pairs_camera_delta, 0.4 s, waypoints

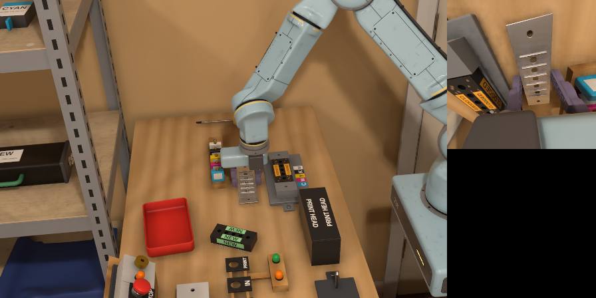R 76 72 1433, 6 82 57, -100 8 0, 43. Base. Camera 1755, -7 -82 -57

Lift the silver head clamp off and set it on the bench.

position x=+1 y=+2 z=+1 rotation rx=+0.1 ry=+0.0 rz=+0.0 grip=+15 | base forward=+0 left=+0 turn_left=+0.0
